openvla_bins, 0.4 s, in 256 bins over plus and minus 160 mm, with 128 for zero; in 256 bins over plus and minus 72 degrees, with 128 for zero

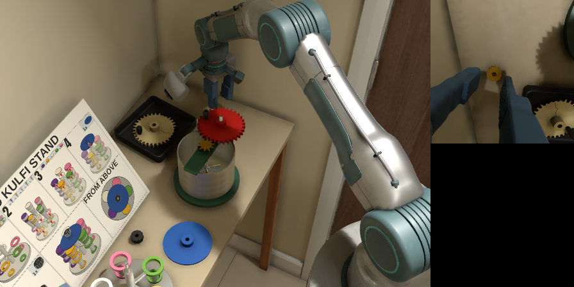R -3 -110 1629, 0 65 76, -74 51 -43, 35. Camera 1234, 0 -65 -76

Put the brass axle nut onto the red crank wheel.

128 130 129 128 128 128 98
